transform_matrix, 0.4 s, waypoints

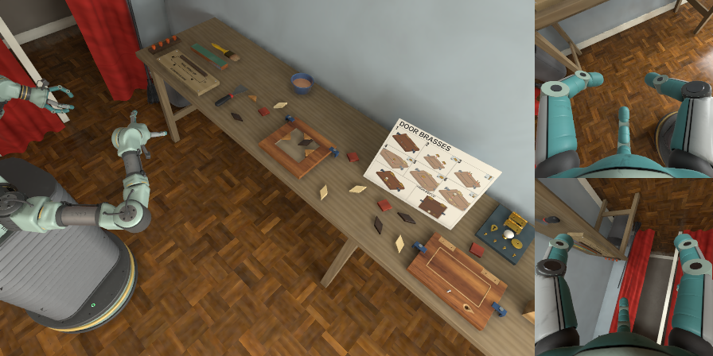R 557 -269 1000, 64 43 -64, -45 88 14, 142, tips 0 -82 147, 71 41 147, -71 41 147. L 547 166 958, 59 -49 -64, -39 -87 31, 66, tips 0 41 143, 35 -20 143, -35 -20 143. Base. Camera -32 -1098 1995, 52 22 -83, 45 -89 4
right matrix: -0.628 -0.449 0.636 0.557 -0.200 0.882 0.426 -0.269 -0.752 0.141 -0.644 1.000; gripper: 0.142; thumb: 0.000 -0.082 0.147; index: 0.071 0.041 0.147; middle: -0.071 0.041 0.147
left matrix: 0.706 -0.390 0.591 0.547 -0.065 -0.867 -0.495 0.166 0.705 0.311 -0.637 0.958; gripper: 0.066; thumb: 0.000 0.041 0.143; index: 0.035 -0.020 0.143; middle: -0.035 -0.020 0.143
base: 0.000 0.000 0.000

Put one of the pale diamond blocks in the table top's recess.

right matrix: -0.629 -0.449 0.635 0.559 -0.199 0.882 0.427 -0.271 -0.752 0.142 -0.644 0.998
left matrix: 0.707 -0.390 0.590 0.548 -0.065 -0.867 -0.494 0.164 0.704 0.310 -0.638 0.958; index: 0.036 -0.020 0.143; middle: -0.036 -0.020 0.143
base: 0.023 -0.070 -0.019
